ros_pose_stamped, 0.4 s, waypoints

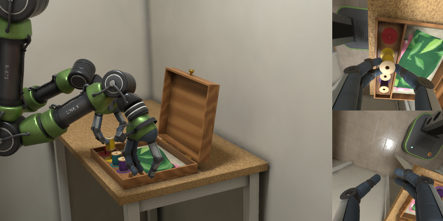R 313 -412 122, 0 0 -100, -42 91 0, 30, tips 0 -24 145, 12 23 146, -12 23 147. L 354 -44 93, 1 -7 -100, 100 0 1, 22, tips 0 21 145, 12 -21 147, -12 -16 146. Base. Camera -206 -1641 674, 42 87 -28, 90 -44 -4
right_pose: {position: {x: 0.3130, y: -0.4124, z: 0.1220}, orientation: {x: -0.216, y: 0.976, z: -0.001, w: 0.002}}
right_gripper: {position: 0.0300}
right_thumb: {thumb_x: 0.0000, thumb_y: -0.0243, thumb_z: 0.1455}
right_index: {index_x: 0.0115, index_y: 0.0230, index_z: 0.1465}
right_middle: {middle_x: -0.0115, middle_y: 0.0226, middle_z: 0.1467}
left_pose: {position: {x: 0.3543, y: -0.0441, z: 0.0927}, orientation: {x: 0.706, y: 0.707, z: -0.022, w: 0.028}}
left_gripper: {position: 0.0219}
left_thumb: {thumb_x: 0.0000, thumb_y: 0.0209, thumb_z: 0.1448}
left_index: {index_x: 0.0115, index_y: -0.0205, index_z: 0.1471}
left_middle: {middle_x: -0.0115, middle_y: -0.0156, middle_z: 0.1462}
base: {forward: 0.0000, left: 0.0000, turn_left: 0.000}

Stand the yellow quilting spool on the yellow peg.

right_pose: {position: {x: 0.3132, y: -0.4126, z: 0.1218}, orientation: {x: -0.216, y: 0.976, z: -0.001, w: 0.001}}
right_thumb: {thumb_x: 0.0000, thumb_y: -0.0244, thumb_z: 0.1454}
right_index: {index_x: 0.0115, index_y: 0.0232, index_z: 0.1464}
right_middle: {middle_x: -0.0115, middle_y: 0.0225, middle_z: 0.1466}
left_pose: {position: {x: 0.3536, y: -0.0449, z: 0.0620}, orientation: {x: 0.706, y: 0.707, z: -0.023, w: 0.028}}
left_gripper: {position: 0.0073}
left_thumb: {thumb_x: 0.0000, thumb_y: 0.0124, thumb_z: 0.1421}
left_index: {index_x: 0.0115, index_y: -0.0109, index_z: 0.1442}
left_middle: {middle_x: -0.0115, middle_y: -0.0088, middle_z: 0.1441}
